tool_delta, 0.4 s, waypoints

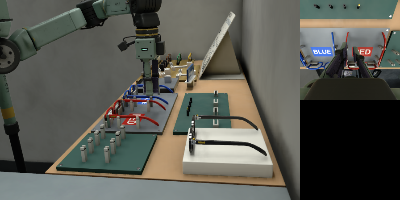R -15 234 855, -1 100 0, -21 0 -98, 16. Camera 1119, -2 30 95, 100 7 0

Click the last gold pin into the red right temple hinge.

R584520508500501500500
